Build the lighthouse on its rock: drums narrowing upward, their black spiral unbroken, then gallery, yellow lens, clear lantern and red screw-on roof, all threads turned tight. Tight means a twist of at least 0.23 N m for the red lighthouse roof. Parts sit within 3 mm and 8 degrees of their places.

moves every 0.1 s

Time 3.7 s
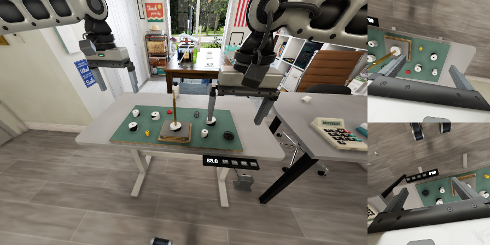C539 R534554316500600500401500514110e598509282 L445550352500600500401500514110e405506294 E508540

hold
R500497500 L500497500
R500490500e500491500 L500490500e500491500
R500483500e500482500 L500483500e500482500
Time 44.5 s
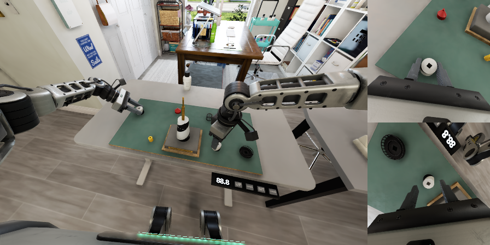C548 R536607316500600500431500427055e600530292 L446615369570571508511500401037e406549298 E504549

L500494500
L501486499
L505475496500499500500
L510466493
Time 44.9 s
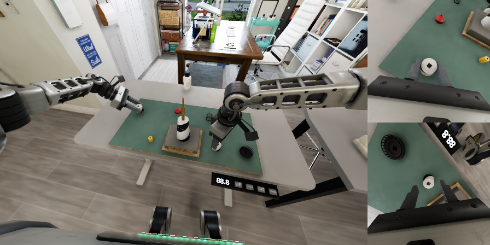C548 R536607316500600500431500427055e600530292 L447609368570571508512500401037e402545296 E504549

L516461488500498500500e479472487
L522459483500497500500
L527459479500496500500
L530460477499496500500
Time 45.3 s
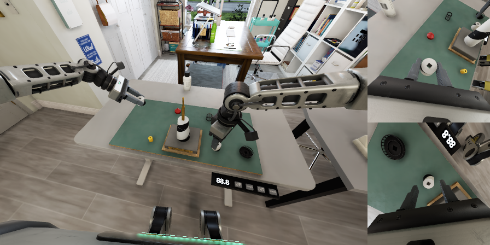C548 R536607316500600500431500427055e600530292 L456592362569571512516500401037e393534290 E504549

L532461476499497499500
L531461476500497499500
L531461477500496500500
L531461477500496500500e499474494
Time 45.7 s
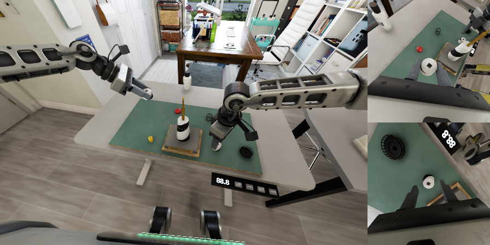C548 R536607316500600500431500427055e600530292 L468577353569571515521500402037e390525285 E504549

L531462477499496500500e501476496
L531463476499496500500e503477497
L532467475500497500500e506476499
L533472475500497500500
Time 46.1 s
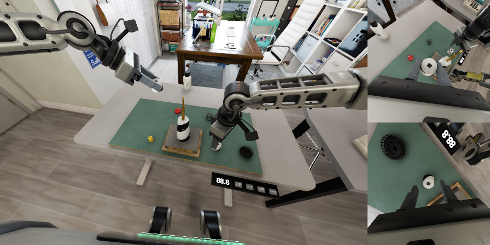C548 R536607316500600500431500427055e600530292 L483559341568571520528500404037e391514284 E504549

L533480475499497499500
L532488476499497499500
L530495478500497500500
L527499480500497500500
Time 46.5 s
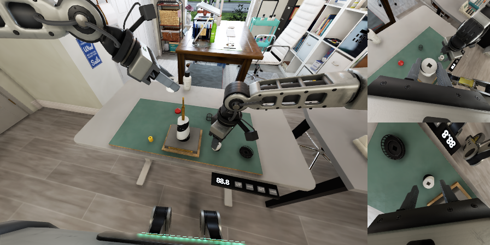C548 R536607316500600500431500427055e600530292 L497553331567571523532500405037e397504286 E504549

L519502485
L512502490
L505501495e505493500
hold
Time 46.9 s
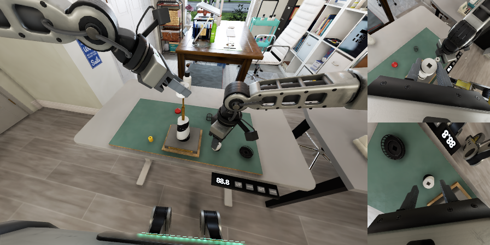C548 R536607316500600500431500427055e600530292 L503554326567571523533500406037e401500287 E504549

hold
L500500501
R500501500500500500496
R500504501 L500503500
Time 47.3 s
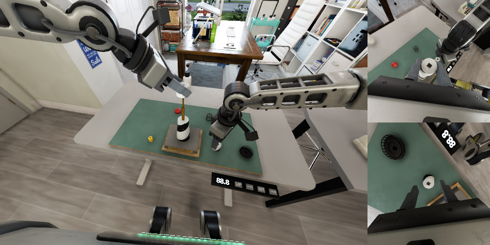C548 R536607316500600500431500427053e600530292 L503553326567571523533500406037e401499287 E504549

R500509501500500500496 L500506500
R500515501500500500496 L500508500
R501518501500500500496 L500508500
R500515500500500500496 L500513500
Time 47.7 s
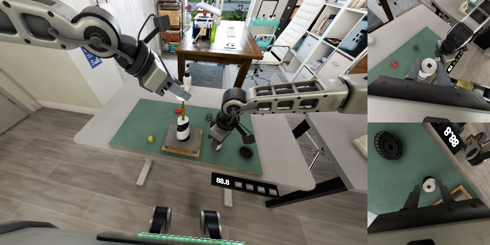C548 R536613316500600499431500428045e599533292 L503556326567571523533500406037e401500288 E504549

R500510500501500501496 L500520500
R500505500500500500496 L500525500
R500502500500500500496 L500527500
R500500501500500500496 L500531499e504513510
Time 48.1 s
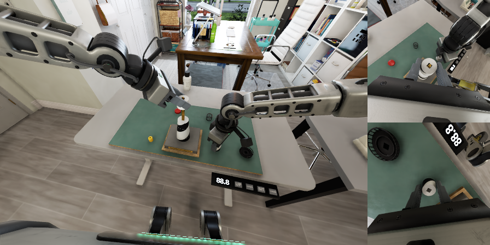C548 R536615316500600500431500427037e599534293 L503566326567571523533500406037e403502290 E504549

R501500500500500500496 L499534499e500523511
R500500500500500500496 L500530500e498526510
L500524500
R500500500500500500496 L499515500
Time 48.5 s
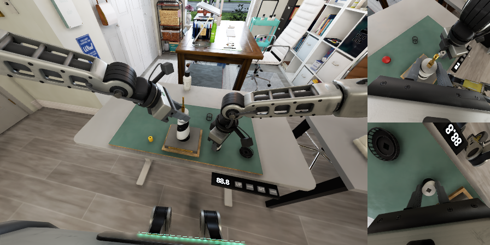C548 R536615316500600500431500427033e599534292 L503579326567571523533500406037e403512295 E504549

L499507500
L500502500
hold
hold
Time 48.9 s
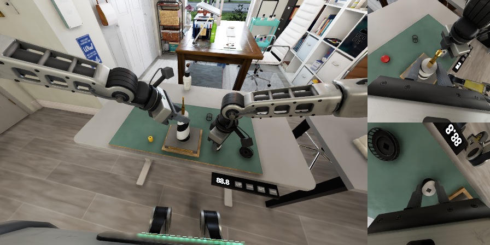C548 R536615316500600500431500427033e599534292 L503581326567571524533500406037e403513295 E504549

L500501500500500500516
hold
hold
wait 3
R500496500
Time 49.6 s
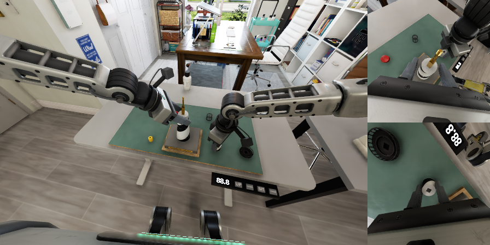C548 R536615316500600500431500427033e599534292 L503581326567571524533500406053e403513295 E504549

R500491500 L500499500
R499484500500502500500 L498497500
R499478500500504500500 L494494498
R498477501500508500500 L487489496
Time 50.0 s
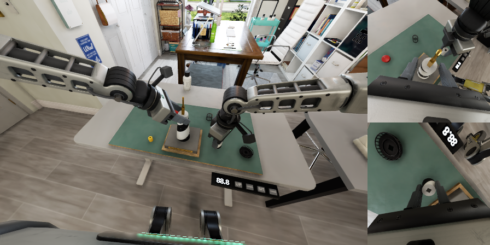C548 R536609316500600500429500429033e600531292 L502580326567571523533500406053e402512294 E504549

R498480501500513500500 L480483494
R497484501500516500500 L474482494499499502500
R497486500500518500500 L469486495498499506500
R497487501500519500500 L467494497497498509496
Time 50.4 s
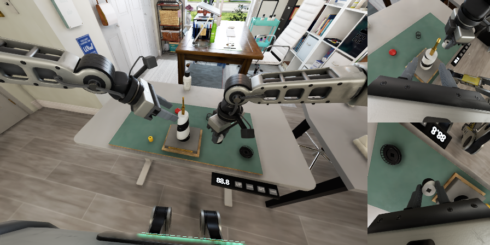C548 R535601317500600500415500447033e600528292 L491573323564574523535500406053e393511285 E504549

R497487501500518500500 L466504499495497512500
R497488501500518500500 L466512502494496514497e493503493
R496488501499518500500 L467517504494496515500
R496487501499518500500 L467519504493495516497
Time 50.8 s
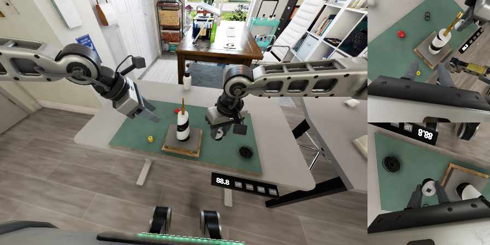C548 R533596317500600500404500473033e599526292 L477577324547586520539500408046e389512280 E504549

R496487501500519500500 L468520504493495516500e503505505
R496487501500519500500 L468519505493495516497
R496488502500518500500 L468520504493496515500
R496487502500518500500 L470521503492496515497
